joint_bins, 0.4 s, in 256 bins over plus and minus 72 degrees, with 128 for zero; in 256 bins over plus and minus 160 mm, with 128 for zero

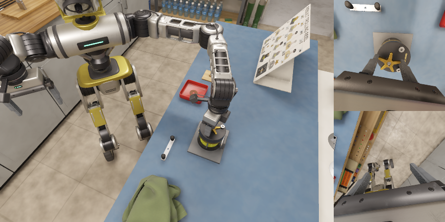R joints 138 53 -109 115 -56 97 -120, 344 -211 309, 0 0 -100, 0 -100 0, 110. L joints 92 49 -91 75 92 -91 -120, 526 326 135, 0 0 -100, -56 83 0, 58. Torso joints 377. Base. Camera 862 25 793, -57 21 -79, 36 93 -2

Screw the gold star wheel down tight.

128 128 128 128 128 128 128 255 127 128 129 128 127 127 83 125 128 128 128 128
